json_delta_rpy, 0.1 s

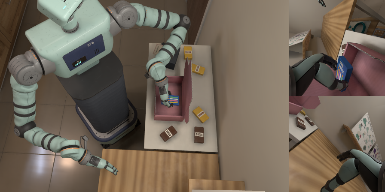R 502 -202 130, 33 6 -94, 80 51 32, 81, tips 13 -10 103, 18 89 104, 3 90 105. L 411 239 129, 29 43 -85, -79 61 4, 44, tips 13 -11 105, 18 -68 105, 3 -66 105. Base. Camera 688 -136 1250, -30 23 -92, 60 80 1

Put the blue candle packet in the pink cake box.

{"left": {"position": {"x": 0.4, "y": 0.6, "z": -2.5}, "grip": 0.36}}
